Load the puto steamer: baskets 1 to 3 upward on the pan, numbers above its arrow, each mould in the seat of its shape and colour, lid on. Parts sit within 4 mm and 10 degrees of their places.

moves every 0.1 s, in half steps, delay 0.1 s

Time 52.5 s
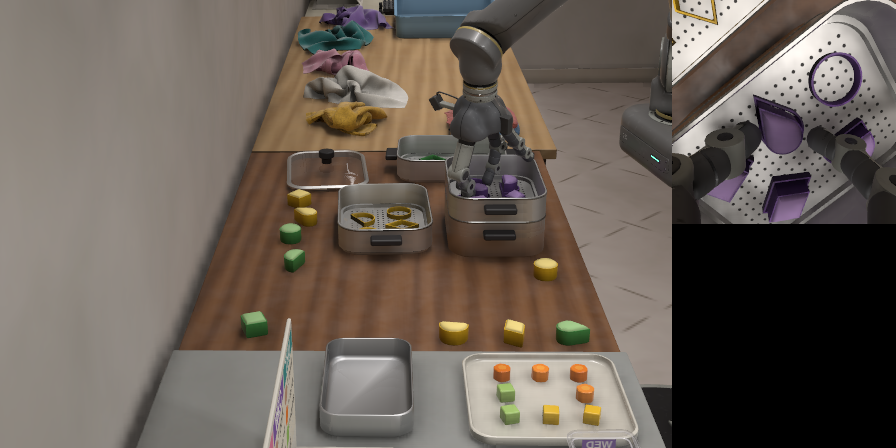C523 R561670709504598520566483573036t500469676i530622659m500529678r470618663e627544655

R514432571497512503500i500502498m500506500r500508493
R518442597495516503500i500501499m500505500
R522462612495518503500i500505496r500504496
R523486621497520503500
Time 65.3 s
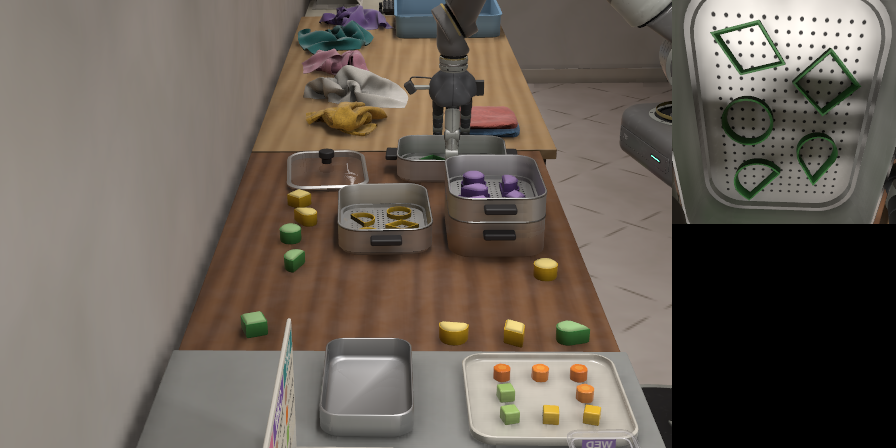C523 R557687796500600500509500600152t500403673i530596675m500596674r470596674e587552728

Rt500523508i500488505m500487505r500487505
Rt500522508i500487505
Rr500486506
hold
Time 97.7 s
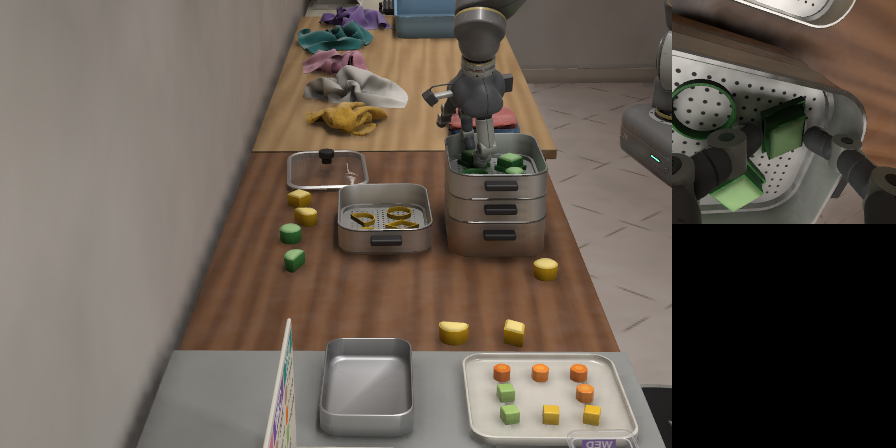C523 R560661724503595530477471593032t500471676i530607671m500526679r470614666e629528687

R473440485498490501500i500507495m500503500r500505496
R446438469496480501500i500514490r500507494
R419458452494472499500t500499500r500509493
R402486444492464498500i500507494m500500499r500508493
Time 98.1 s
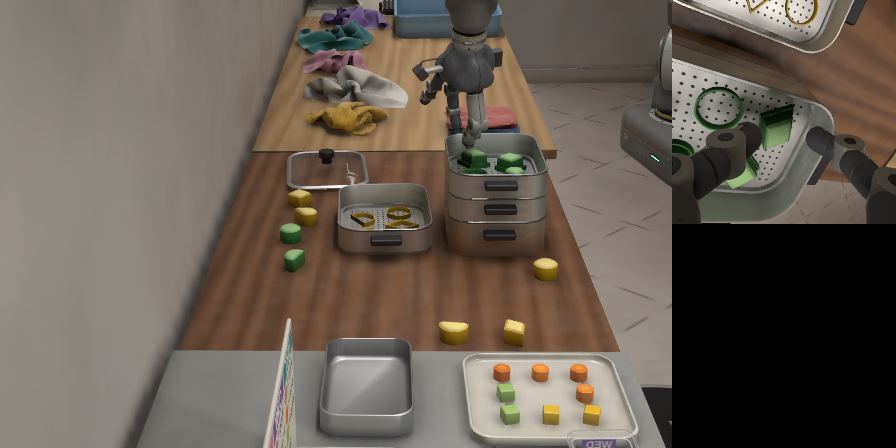C523 R546649716498596526461475589036t500470676i530617663m500529679r470620661e631526690

R395508440492462500500i500505496r500505496
R395520440492462500500i500505496r500503497
R397528442492462500500i500505496r500502498
R397534442490462500500i500505496
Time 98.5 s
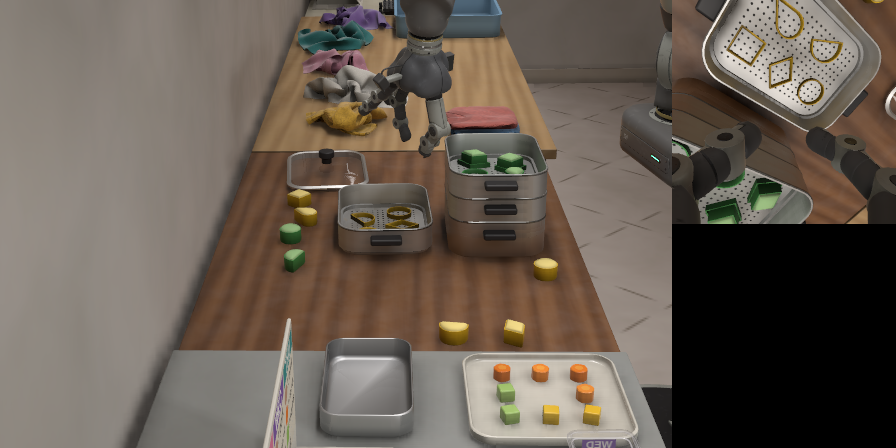C523 R526652704493598520439480577035t500470676i530621661m500528678r470624658e615535682

R399540443490464500500i500504496
R400544443492464500500
R400548443492464500500i500504496
R402552444490464498500
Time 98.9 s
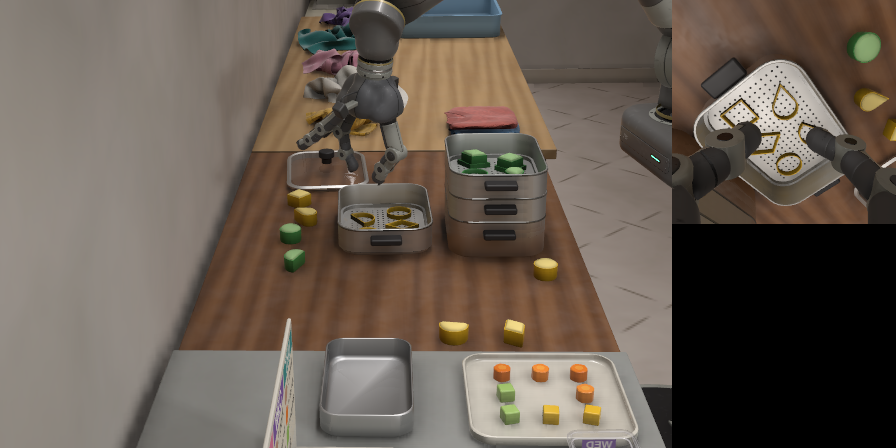C523 R503662691491599512420485558035t500470676i530621660m500528678r470625657e597547679

R403556448492464498500
R405560449492466498500
R415562451492470498500
R427560460494474499500
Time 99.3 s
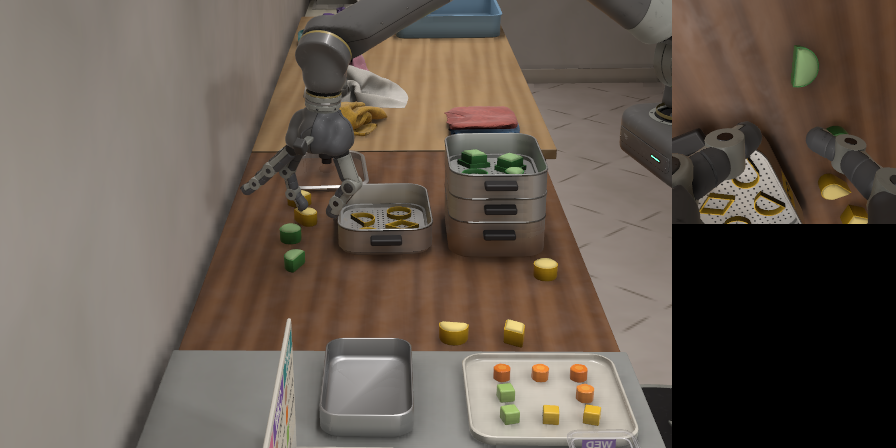C523 R481676678493600504406492533035t500470676i530622660m500528678r470625657e579566681

R453548474496482501500
R474534488498492501500
R490516498
R498508500
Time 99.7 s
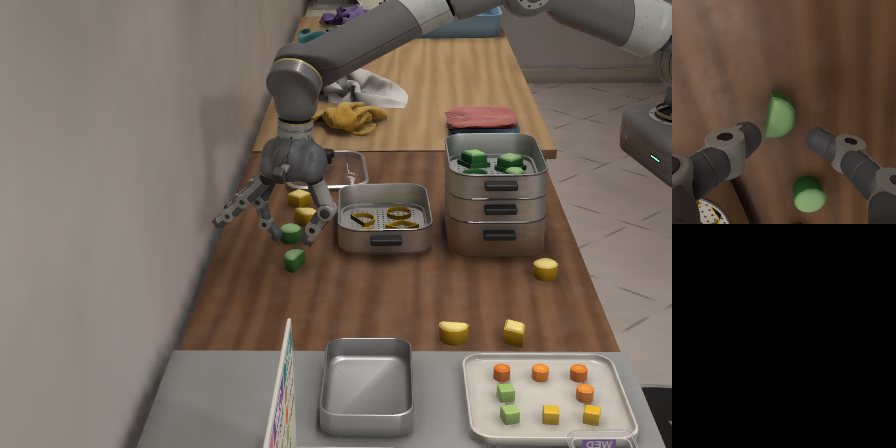C523 R476682675493600503404493528035t500470676i530622660m500528678r470625657e572577681

hold
hold
hold
hold
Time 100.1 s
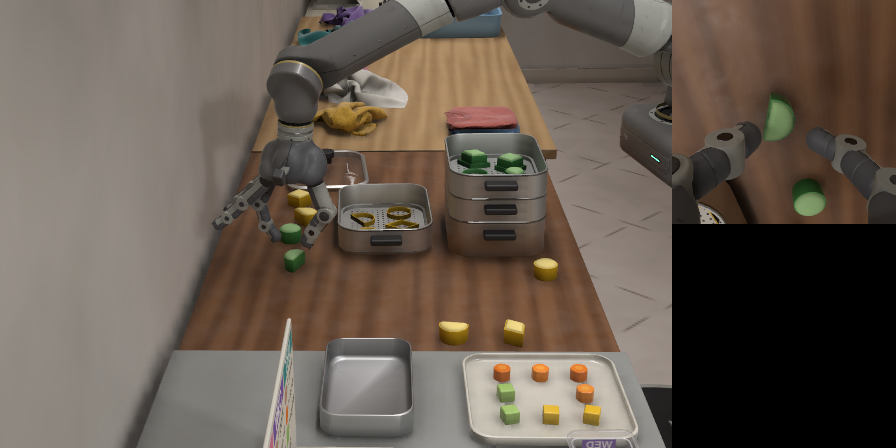C523 R476682675492600502404492528035t500470676i530622660m500528678r470625657e573577681

R500512500498498500500
R500526500498496500500t500501500i500503497
R500534502t500504499i500502499m500496499r500498502
R500532500t500504500i500503497m500497500r500501500
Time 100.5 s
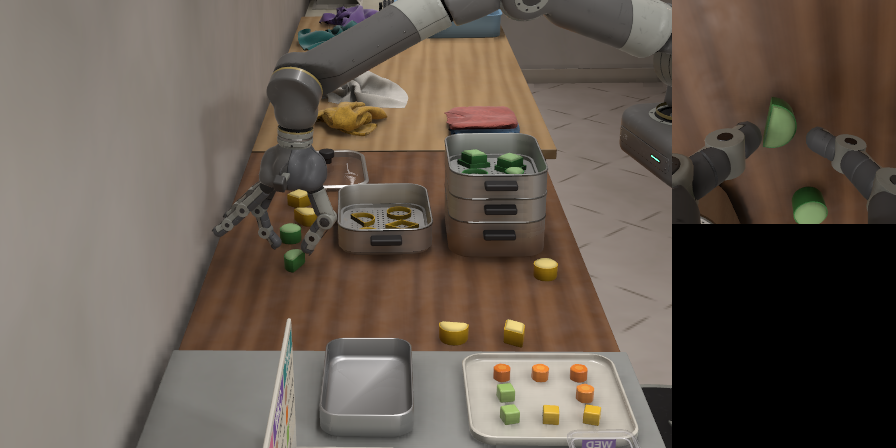C523 R476687675493600501404493526034t500470676i530622660m500528678r470624657e571579682

R500522500t500505500m500490501
R500512500t500504500m500497501
R500506500t500505500m500495500
Rt500501500
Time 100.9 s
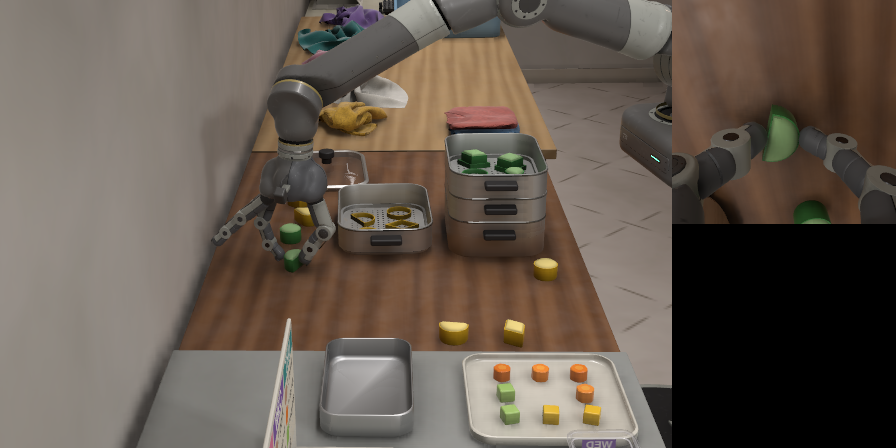C523 R476691675493600501404492526024t500475676i530624657m500522679r470624657e571581682

Rt500502499i500496504m500493498r500498502
Rt500502499i500493506r500495504
Rt500504499i500493506m500493498r500493505
Ri500493505r500494505
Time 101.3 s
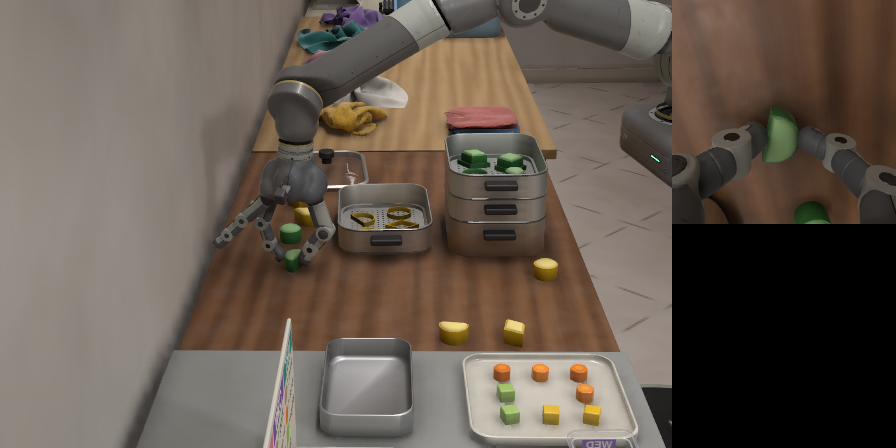C523 R476691675493600501404492526023t500475676i530619662m500521678r470619662e571581682

R504490501i500493505r500492506
R508472502i500493505m500493498r500492506
R523448506500502500500i500492505r500495504
R549428512502504500500r500496502
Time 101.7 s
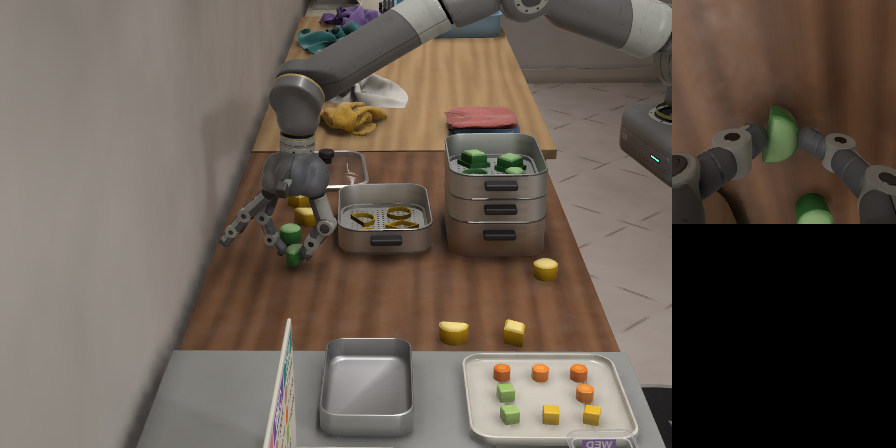C523 R478685675493600501404492527022t500475676i530610668m500521678r470611668e573575682

R569418514501506502500i500495503r500498501e564404491
R583420516500508500500
R588428517500510500500i500497502r500497502
R592432520502510500500
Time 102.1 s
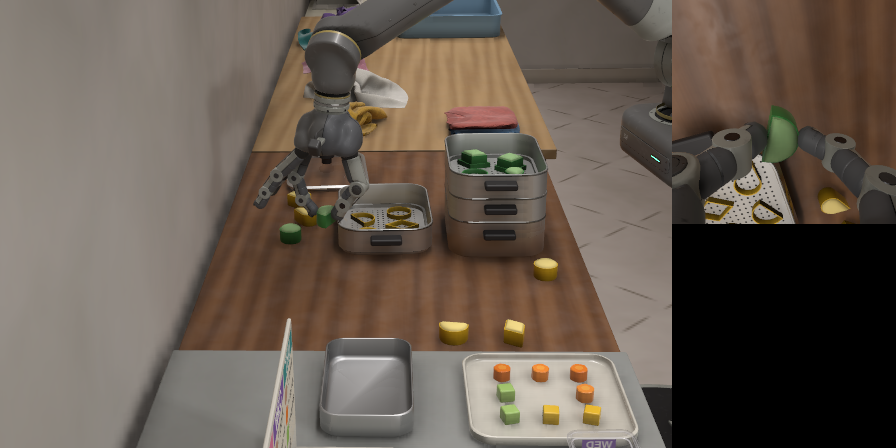C523 R495667679490600502406490533022t500475676i530605671m500521678r470608669e590553682

R598436521502510499500
R600442520500510498500
R602448522502512499500
R604452521502512499500
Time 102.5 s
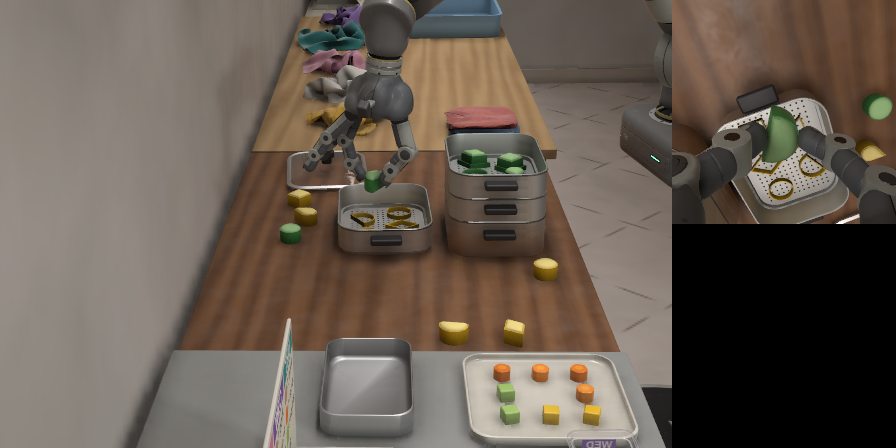C523 R517654684489599504409489540022t500475676i530604672m500521678r470606671e610536686

R606458521502510499500
R607466524502510499500
R611478525502512499500
R612492523502512500500
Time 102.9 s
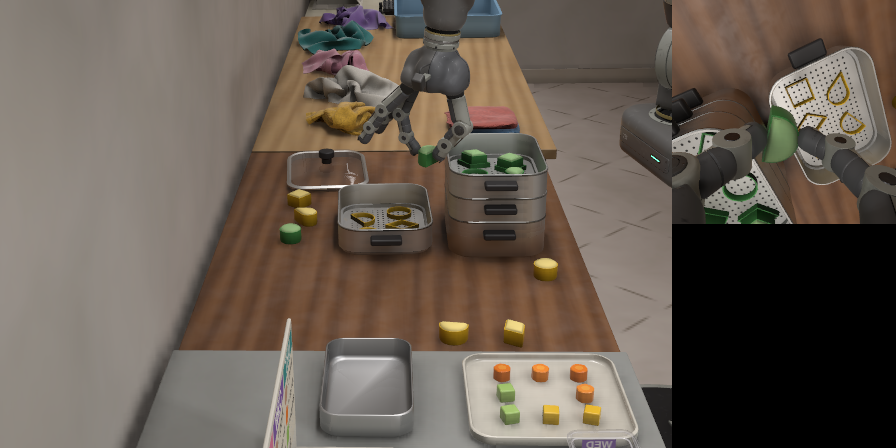C523 R541647689488599505413487548022t500475676i530604672m500521678r470606671e632525696

R598516519500510500500
R576542516500508498500
R547550509503506497500
R520542503
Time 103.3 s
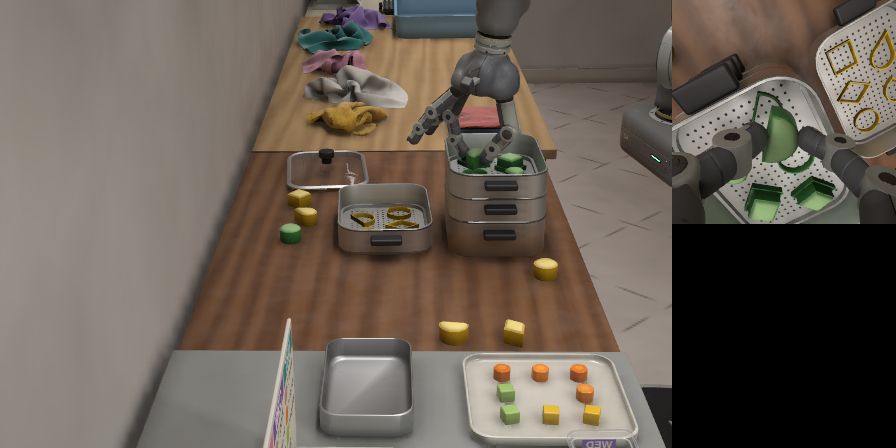C523 R559655692489599507416487553022t500475676i530604672m500521678r470606671e641522704

R506526501
hold
R500500500
hold
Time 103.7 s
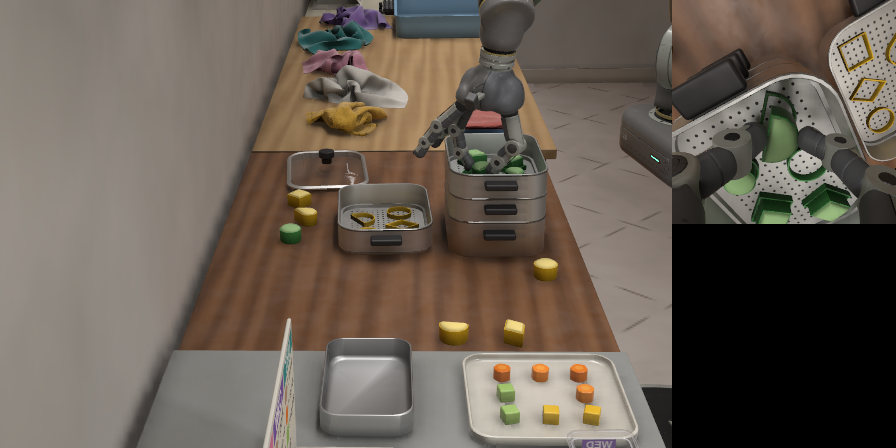C523 R559657692489599507416487553022t500475676i530604672m500521678r470606671e639523702

hold
R500510500i500501499m500495499
R500518498498500500500t500503499i500503498r500501499
R500520498i500505497m500496499r500503498
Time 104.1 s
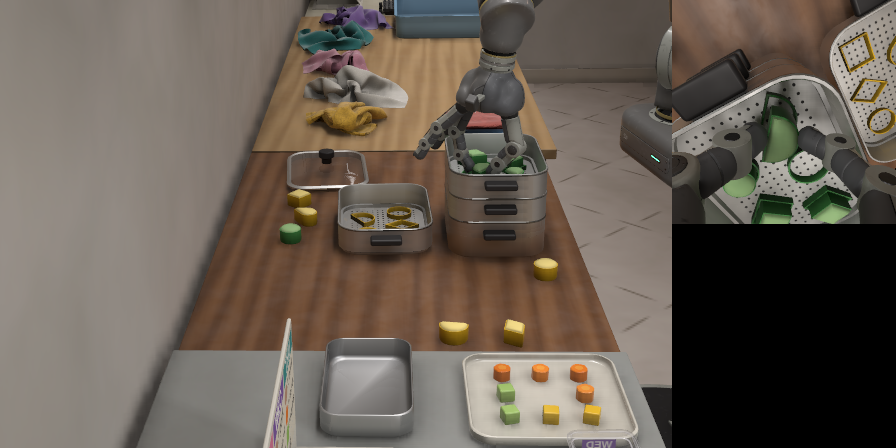C523 R559660692489599506416488553023t500475676i530606671m500521679r470606671e638523701

R500518500i500505497r500505497
R500512502i500505497r500505497
R500508502t500502499i500503498m500497499r500503498
R502506500t500501500i500499500m500499500r500499501
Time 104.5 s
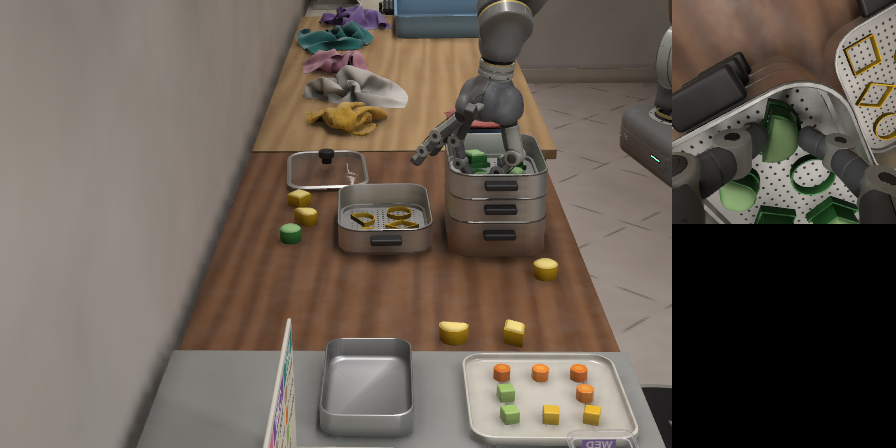C523 R559662692489599506416488553023t500475676i530611668m500521679r470611668e636524699

Rt500499500i500497502m500501500r500497502
R500502500t500498500m500502500
Rt500496500m500503500
hold
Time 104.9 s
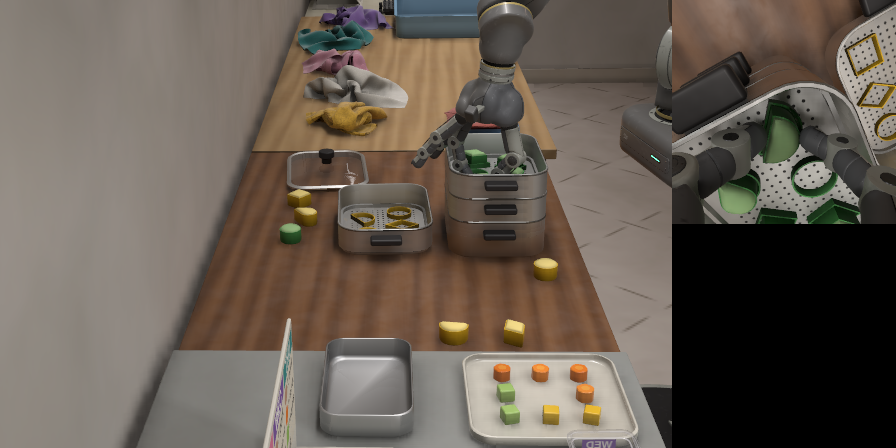C523 R559663692489599506416488553027t500473676i530608669m500523679r470608670e635524699

Rt500499500i500504497m500503500r500504497
R500496500i500510493m500502499r500510492
R500480500i500513491m500501499r500513490
R496462501500502500500i500511492r500511491
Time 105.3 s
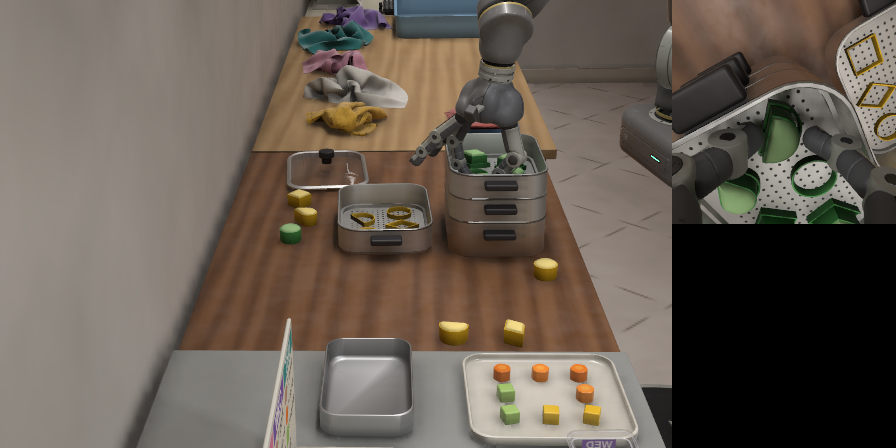C523 R559661692489599506416488553031t500472676i530617663m500526678r470616663e637524700

R478444505498510501500i500507494r500507494
R453436507496520501500t500496500m500504500r500504497
R422454510496534501500t500491500i500503497m500509500r500503498
R398480513493542502500i500505496
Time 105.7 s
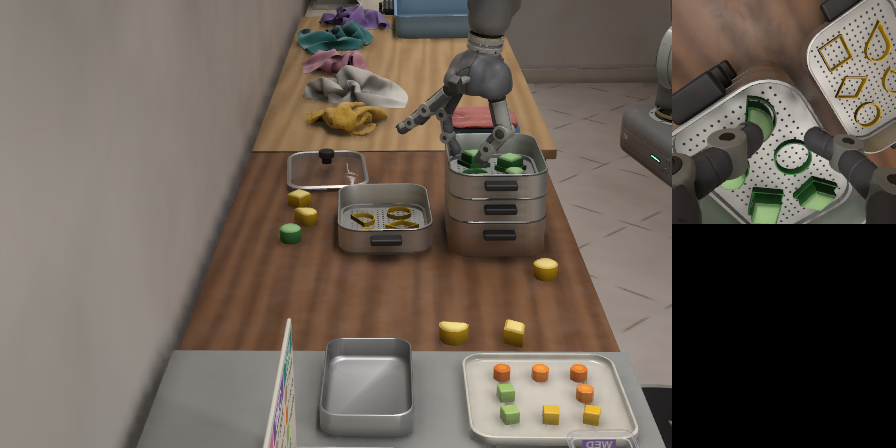C523 R549649694489599505426488566038t500468676i530621660m500529678r470625657e636524701

R390504515493546502500e417530441
R391518517493546504500i500503497e411538442
R391530515494546507500
R391536515494546509500
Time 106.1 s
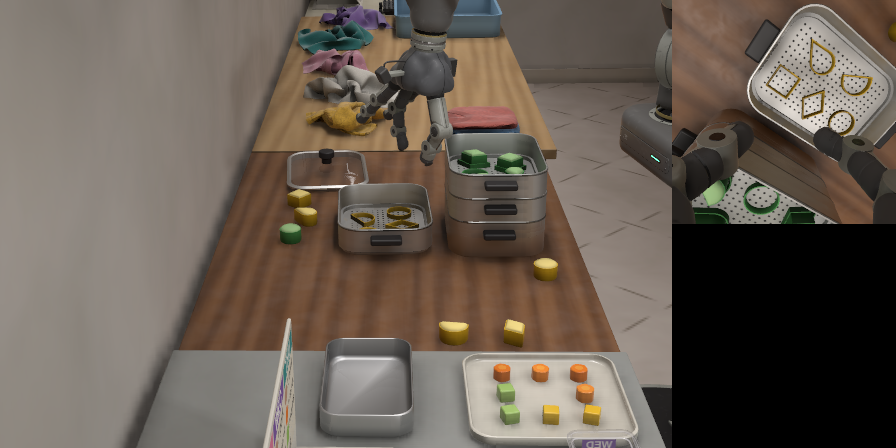C523 R522653697488599504458491591048t500463676i530625657m500535678r470625657e617532688

R395542516494544509500
R397546517496544509500
R398550515495544511500
R400552513497542512500
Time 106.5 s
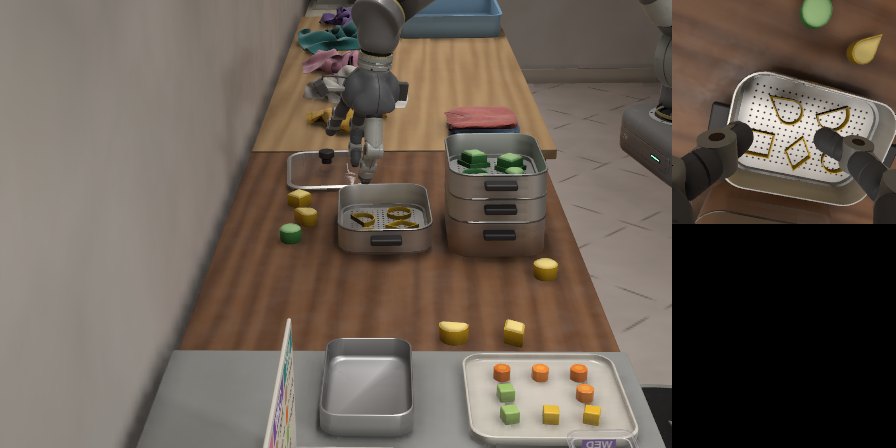C523 R498664701484599505492494599048t500463676i530625656m500535678r470625657e597546682

R404556514498542510500
R406560513498540510500
R417560513500534510500
R432556510500528510500
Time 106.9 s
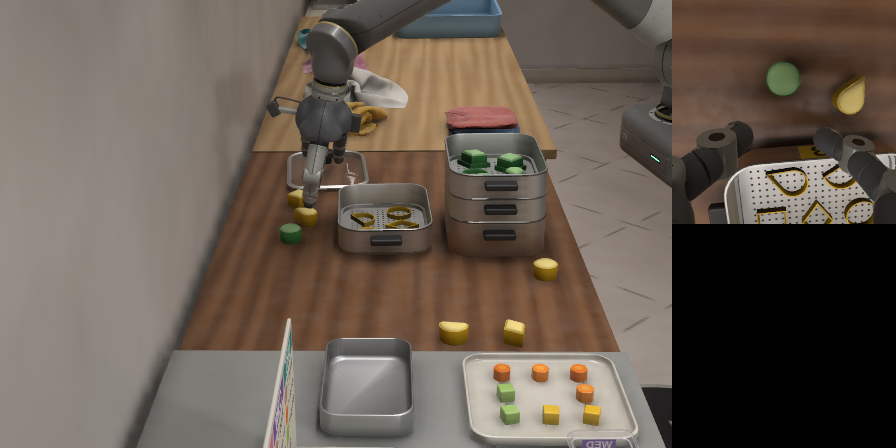C523 R481675703482598509518495598048t500463676i530625656m500535678r470625657e581565678

R457544506498520508500
R479530503499510504500
R492514500
R498504500501500502500
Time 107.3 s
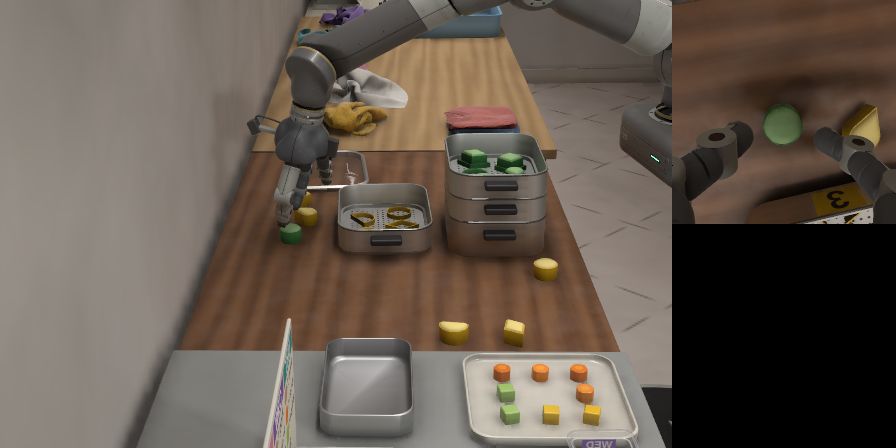C523 R474682704480597510527496596048t500463676i530625656m500535678r470625657e576573678

hold
hold
R501514502500496500500
R501528502500494500500t500501500m500499500
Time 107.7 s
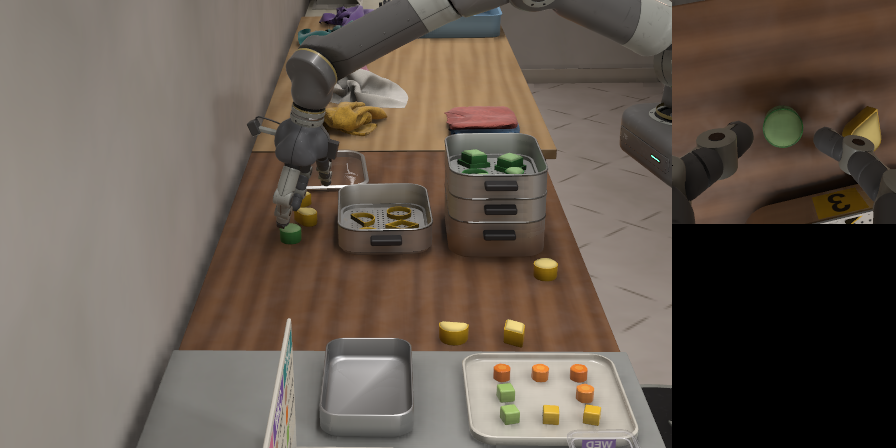C523 R474683704479597510526495596048t500463676i530625656m500535678r470625657e576573678

R501534502t500504499i500497503m500494499r500498502
R500532500t500504500i500500501m500497500r500500499
R500524500t500505500m500495500
R500514502t500505500m500496500r500501499
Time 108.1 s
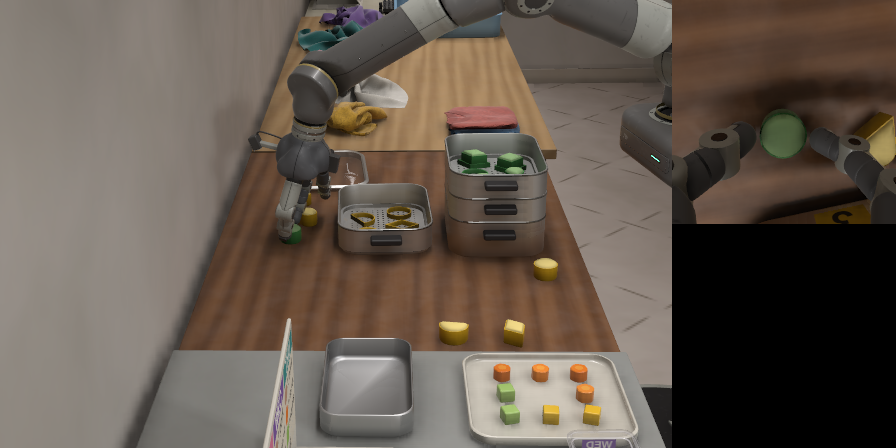C523 R474690704479597510525495597041t500467676i530624658m500531678r470622660e574576678

Rt500505500m500495500
Rt500505500m500496500
Rt500502499i500500499m500497499r500502498
Rt500503499i500497503m500494498r500498502
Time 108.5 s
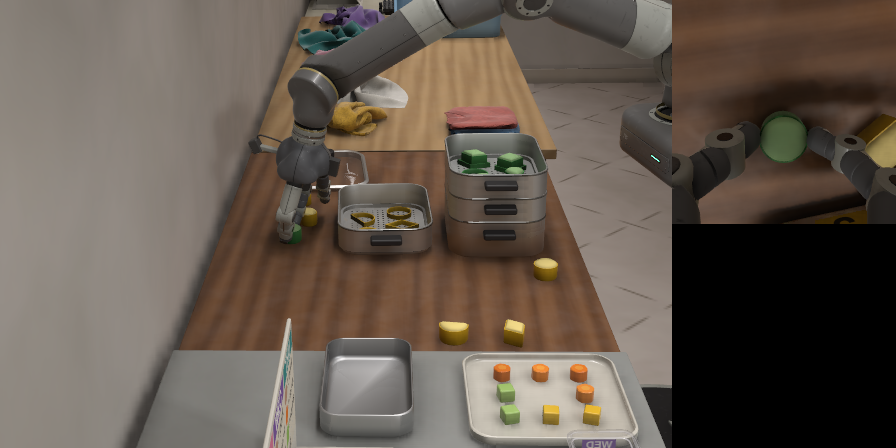C523 R474691705479597510525495597036t500470676i530623659m500528678r470622659e574577678

R500498500i500495504r500495504
R500482500t500505499i500495504m500493499r500495504
R504462499i500495504r500495504
R520450501500502500500i500494504r500494504
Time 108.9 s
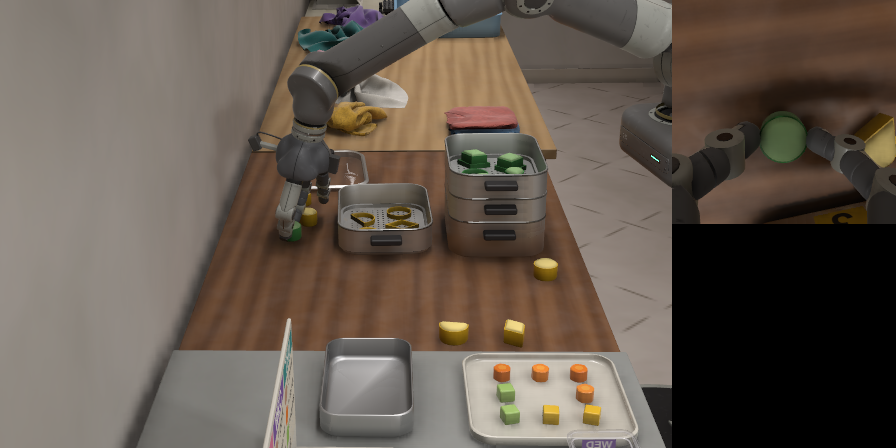C523 R475687705479597510525496597035t500470676i530616664m500528678r470616664e575574678

R539446501500506500500
R566440501502512499500t500504499i500496502m500493498r500496502
R587434504502516499500i500495503r500495503
R600434503502516499500i500494504r500494504
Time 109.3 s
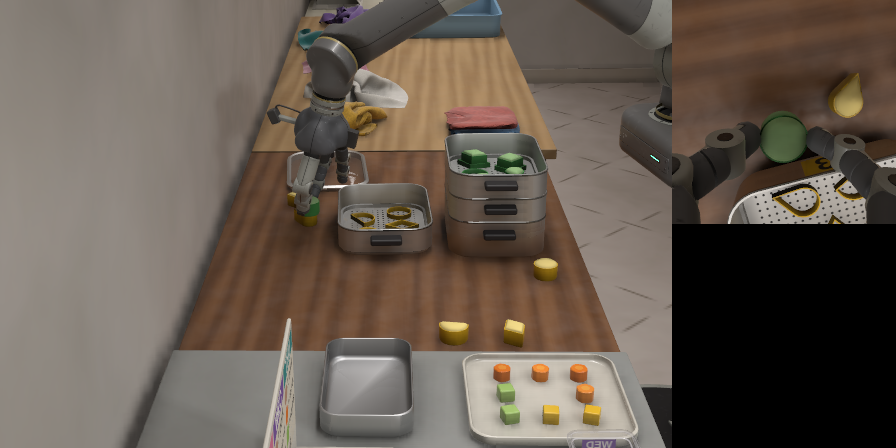C523 R488673705480597512533495594035t500470676i530610668m500528678r470610668e587560674

R603438506505516497500
R604440504505518495500
R604442504503518495500
R606446505503518495500
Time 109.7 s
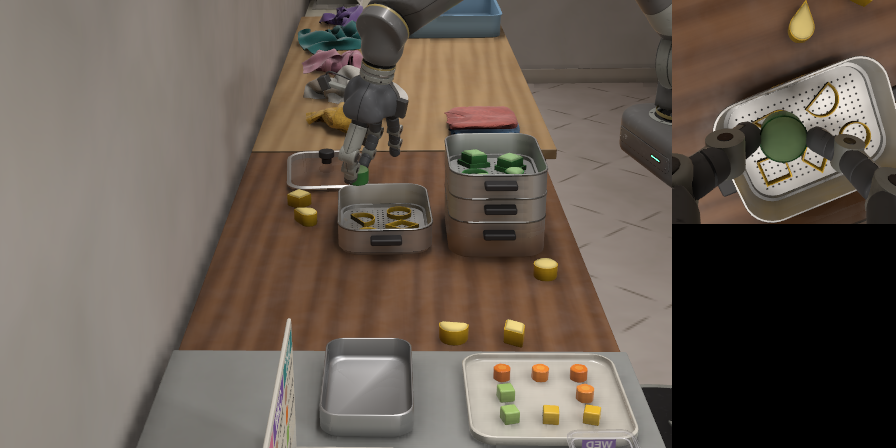C523 R512660706482597517544493589035t500470676i530605671m500528678r470605671e607544670

R608448505505518495500
R608454505505518495500
R608462505503520495500e590452526
R601474506503518495500e583450557
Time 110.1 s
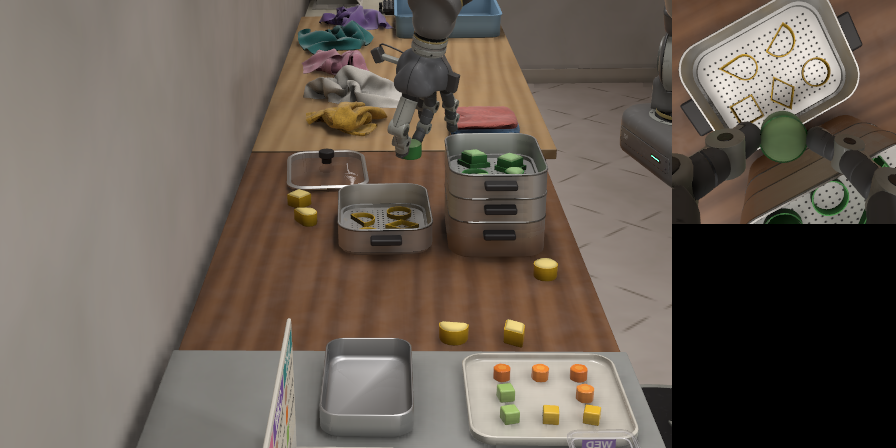C523 R536650707487597521556490582035t500470676i530605671m500528678r470605671e628533673

R596484504503516495500e571452581
R587502504505516497500e554464575
R575530504505514497500e530484536
R553546502503510497500
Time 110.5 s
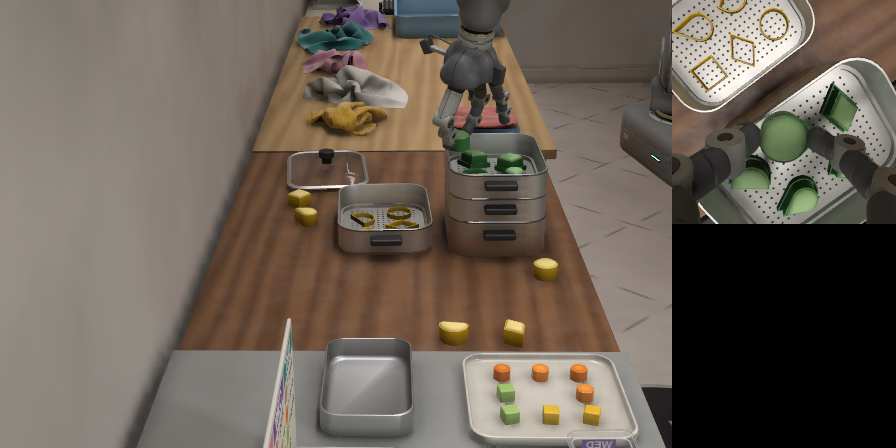C523 R555651708491597524565488575035t500470676i530605671m500528678r470605671e641525688

R527542500
R510526500
R502512500
R500502502
